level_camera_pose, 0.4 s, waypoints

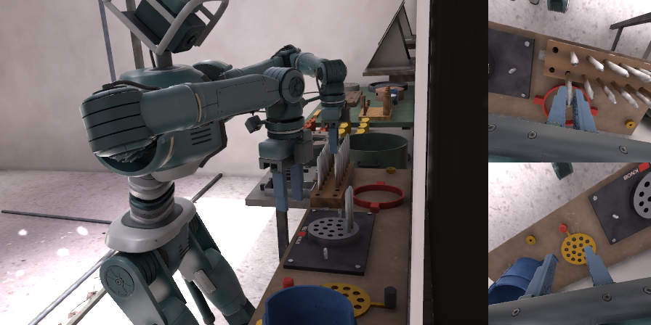R 56 340 832, 1 100 0, 59 0 81, 44. L 215 387 1288, 0 100 1, 32 -1 95, 11. Base. Camera 540, -3 30 95, 100 8 0
R514585458501600500559500581044 L554597572500600501532499595011 B500500500

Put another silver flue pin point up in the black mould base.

L551591554500600501532499595000
